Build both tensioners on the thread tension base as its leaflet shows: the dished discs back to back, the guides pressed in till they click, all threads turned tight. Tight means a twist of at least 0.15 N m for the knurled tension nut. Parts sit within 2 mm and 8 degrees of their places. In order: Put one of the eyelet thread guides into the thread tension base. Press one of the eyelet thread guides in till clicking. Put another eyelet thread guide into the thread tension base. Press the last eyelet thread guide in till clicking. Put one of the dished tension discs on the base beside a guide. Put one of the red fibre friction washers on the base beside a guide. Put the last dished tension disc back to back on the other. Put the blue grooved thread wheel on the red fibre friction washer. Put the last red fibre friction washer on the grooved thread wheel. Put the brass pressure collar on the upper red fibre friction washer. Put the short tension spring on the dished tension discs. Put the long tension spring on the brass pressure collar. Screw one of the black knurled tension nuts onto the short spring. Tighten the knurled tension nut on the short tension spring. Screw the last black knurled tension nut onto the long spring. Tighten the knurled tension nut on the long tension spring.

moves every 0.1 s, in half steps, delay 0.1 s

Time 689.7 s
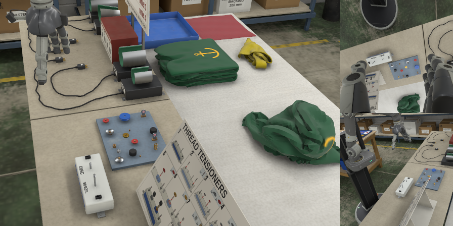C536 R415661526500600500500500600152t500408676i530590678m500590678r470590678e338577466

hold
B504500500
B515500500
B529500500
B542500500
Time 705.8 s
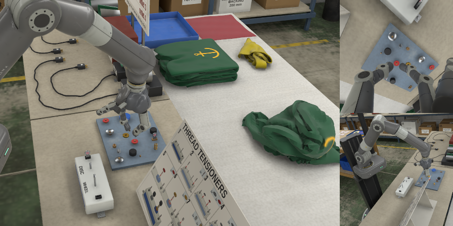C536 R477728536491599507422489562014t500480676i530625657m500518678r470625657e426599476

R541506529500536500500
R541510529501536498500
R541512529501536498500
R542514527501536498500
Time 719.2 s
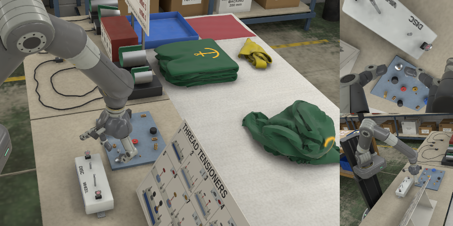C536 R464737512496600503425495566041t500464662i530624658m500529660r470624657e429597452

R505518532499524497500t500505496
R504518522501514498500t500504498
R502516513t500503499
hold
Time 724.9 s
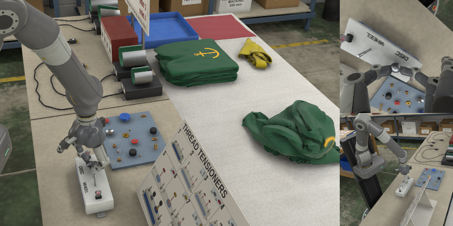C536 R445738499500600500424500565018t500477658i530617664m500519659r470616664e416588451

R500500500i500500499m500496498
R500510500i500501499m500495498
R500520500i500499500
R500520500r500499500
R500514500i500499501m500496499
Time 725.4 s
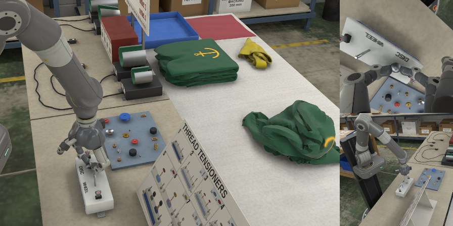C536 R445740499500600500424500565018t500477658i530617663m500519659r470616664e418589452

Rt500501500i500501499m500499500r500501500
R500502500500498500500t500499500m500501500
Rt500497500i500501499m500502500
Rt500496500m500504500
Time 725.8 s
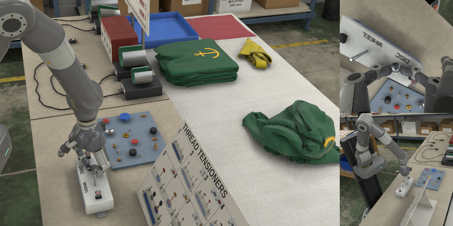C536 R445742499500600500424500565018t500477658i530616664m500519660r470617664e419590453

Rt500495500m500505500
Rt500495500i500504497m500506500r500503497
Ri500506496r500506495
Ri500506495r500507494
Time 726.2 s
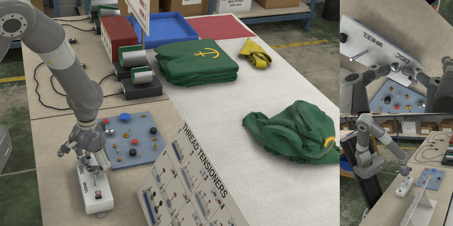C536 R445742499500600500423500564028t500473658i530617663m500524660r470617664e419590453

R500498500i500504497
R500484500m500501500r500502498
R499468502t500501500i500504496r500502498
R499452518500504500500t500501500i500502498r500503497
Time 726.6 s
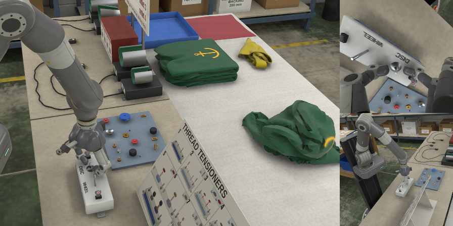C536 R445741499500600500423500564033t500471658i530622659m500527660r470622659e418589452

R501446539502508501500i500502498
R501452569502510501500i500503497r500504496
R502466592501510503500m500499500
R503482604499510502500
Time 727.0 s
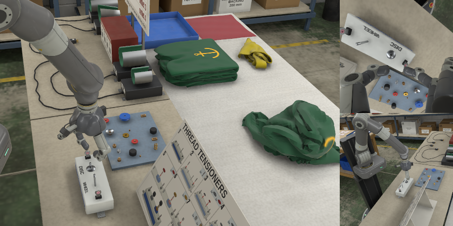C536 R445730508500600501427499568032t500471658i530622659m500527660r470622660e412586453

R504494607502510501500
R503502608502510501500
R504508607502510501500
R504516607502510501500
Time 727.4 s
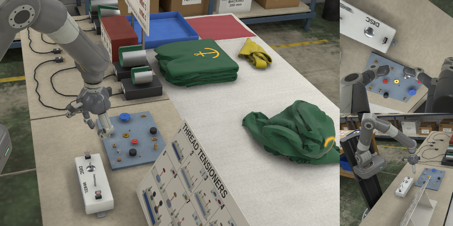C536 R446728531499600501432499574031t500471658i530622659m500526660r470622659e419591464

R503520604503510499500
R501524603503510499500
R503528599503510499500
R503532588503510499500
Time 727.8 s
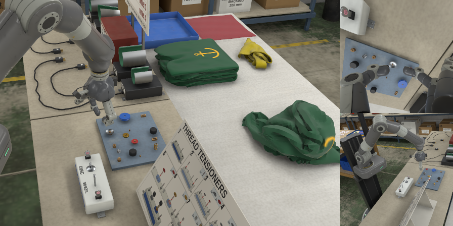C536 R447732555498600501439498579031t500471658i530622659m500526660r470622659e426601480

R503534570503508499500
R503532545503504499500e517536532
R502528522
R501516507
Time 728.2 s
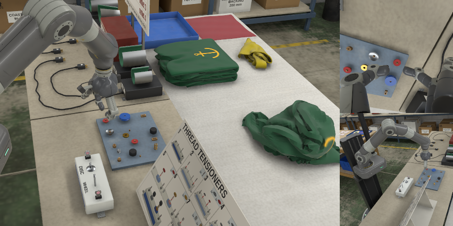C536 R447740571498600502444497583031t500471658i530622659m500526660r470622659e430611493

R500504500
hold
hold
R500510500
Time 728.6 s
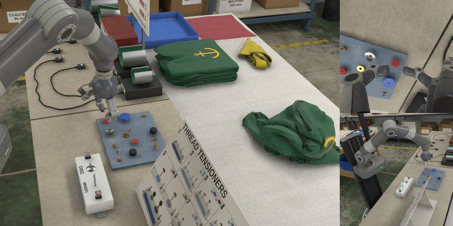C536 R447742572498600503444497583031t500471658i530622659m500526660r470622659e431613493

R500520500
R501526498
R501526498
R501522498
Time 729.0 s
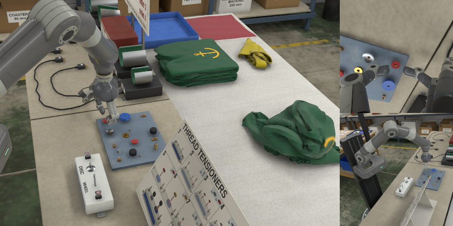C536 R447746572498600503444497582031t500471658i530622659m500526660r470622659e432615495

R500516500t500504500i500502498m500496500r500503497
Rt500511500m500489500
Rt500503499i500502499m500494498r500502498
Rt500501500i500503497m500498500r500503497
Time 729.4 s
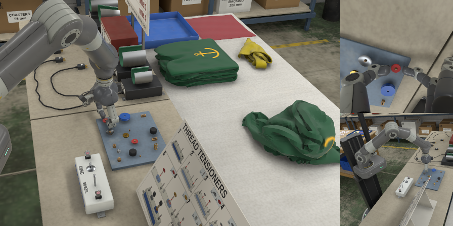C536 R447749572498600503444497582024t500475658i530621660m500522660r470621660e433617496

R501500498t500501500m500497500
hold
Rt500504500
Rt500502499m500497499
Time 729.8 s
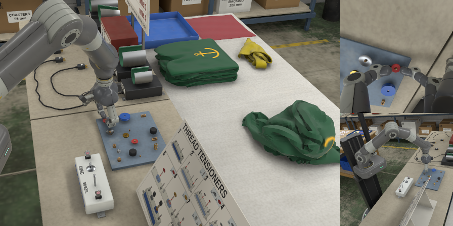C536 R448749572498600503444497582017t500477658i530624657m500518660r470620661e433617496

Rt500502498i500497503m500495497r500502498
Rt500503498i500495504m500494497r500501499
Ri500494505r500501499
R500498500m500495498r500501499
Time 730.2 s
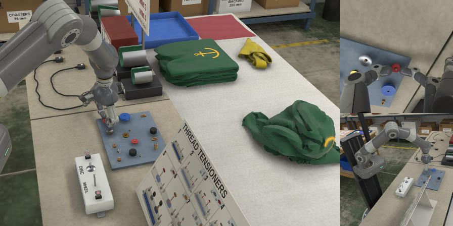C536 R447749572498600503444497582015t500479657i530621660m500517659r470619662e433617496

R499488497i500497502
R499476493
R502466471500494500500
R503462449500488500500t500503499i500498502m500494497r500502498
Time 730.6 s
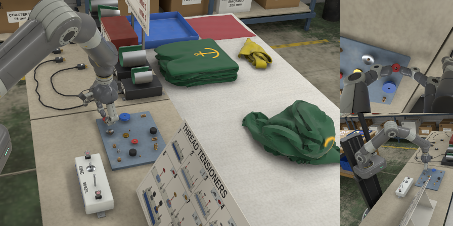C536 R447746570498600503443497582015t500479657i530617663m500517660r470617664e432615494

R503464427500484500500i500497502m500493497r500501499
R504466413500480500500t500504499i500496503m500492497
R505468407497478501500t500505498i500496503m500491496r500502498
R505472403497480501500t500506498i500496503m500490496r500502499
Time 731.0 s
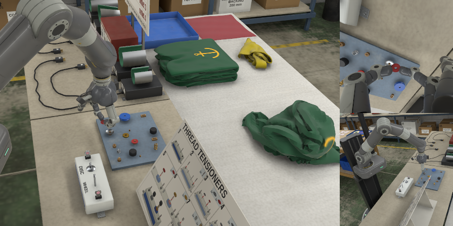C536 R448738553499600503432497573015t500479658i530613666m500517660r470614666e430605482

R505474403497480501500t500506497i500495503m500490495r500501499
R505476403498480499500t500507497i500495503m500489494r500501499
R505476403498478499500i500495503m500488494r500498501
R505478403497478501500t500508496i500494504m500487493r500494504
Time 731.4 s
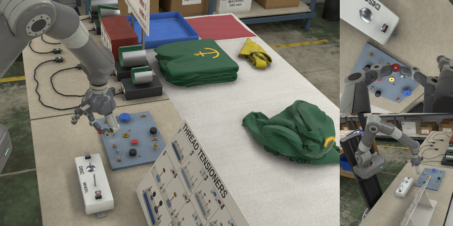C536 R449732532499600502421498562014t500479658i530608669m500517660r470614666e425595466

R506480401497480501500i500492504m500486492r500492505
R505482403498480499500i500493504m500487493r500492505
R503484402498480499500i500494503m500488493r500492505
R504486400497480501500t500507497i500495502r500493504
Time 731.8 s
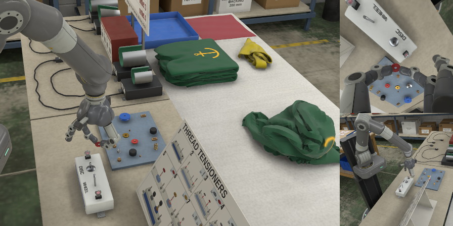C536 R450727510500600501412499548014t500479658i530600674m500517660r470606671e417588452

R506488401497480501500i500496502m500488494e462484443
R506492405500480500500m500489494r500497502e462486448
R503500415500482500500t500506497r500497501e469490461
R503506431498486499500
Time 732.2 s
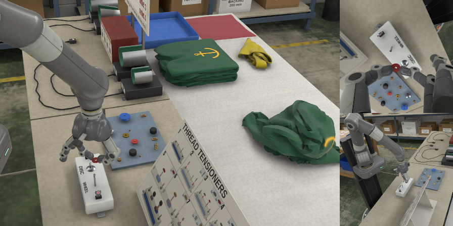C536 R451725488500600501406500533014t500479658i530596676m500517660r470600674e407584439

R503516456497492501500i500499500
R502520480m500490494r500497501
R500514496
hold
